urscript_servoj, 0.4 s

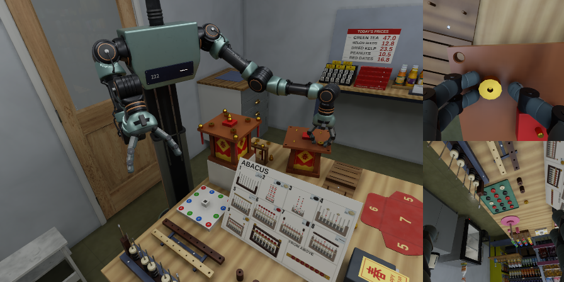R joints 19 0 127 0 -111 -90, 541 -238 398, 56 0 -83, 0 100 0, 126, tips 0 -75 146, 12 74 147, -12 74 147. L joints 41 29 47 21 -92 13, 574 506 195, 0 0 -100, -85 -53 0, 32, tips 0 25 145, 12 -24 147, -12 -24 146. Torso joints 935. Base. Camera 1142 -350 795, -76 39 -52, 50 86 -8
servoj([0.3266, 0.0072, 2.2111, 0.0057, -1.9357, -1.5661]) # right
rq_move(0) # right
set_thumb([0.000, -0.075, 0.146]) # right
set_index([0.012, 0.074, 0.147]) # right
set_middle([-0.012, 0.074, 0.147]) # right
servoj([0.7109, 0.5002, 0.8244, 0.3690, -1.5991, 0.2286]) # left
rq_move(191) # left
set_thumb([0.000, 0.025, 0.145]) # left
set_index([0.012, -0.024, 0.147]) # left
set_middle([-0.012, -0.024, 0.146]) # left
set_torso([0.935])
set_base([0.000, 0.000, 0.0000])

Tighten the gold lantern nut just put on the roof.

servoj([0.7174, 0.4960, 0.8167, 0.3653, -1.5940, 1.1508]) # left
set_thumb([0.000, 0.024, 0.145]) # left
set_base([0.000, 0.000, 0.0004])
